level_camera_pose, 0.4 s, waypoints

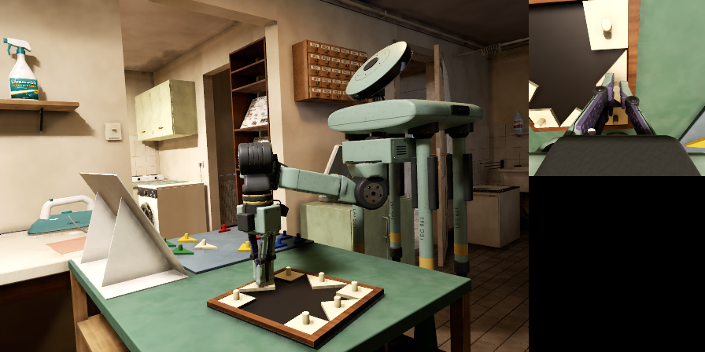R -19 254 742, 0 100 0, -70 0 71, 9. Base. Camera 294, 0 6 100, 100 5 0
R495563435500600500430500571009 B500500500

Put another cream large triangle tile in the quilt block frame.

R495565435500600500429500570000
